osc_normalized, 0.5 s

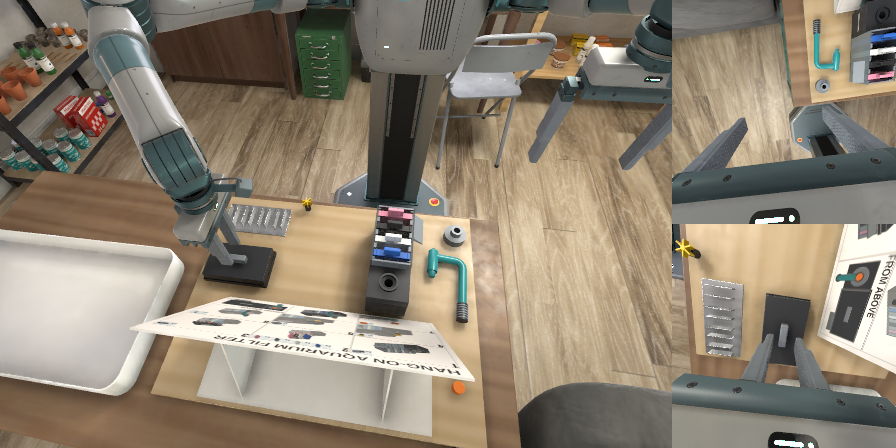R 654 -338 91, 0 0 -100, 100 1 0, 36. L 509 272 283, 0 0 -100, 0 -100 0, 128. Base. Camera 968 -35 696, -55 -13 -82, -16 99 -5

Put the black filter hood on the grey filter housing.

[-0.008, 0.013, -0.140, 0.000, 0.000, 0.000, 0.44, 0.000, 0.000, 0.000, 0.000, 0.000, 0.000, -1.00, 0.000, 0.000, 0.000]
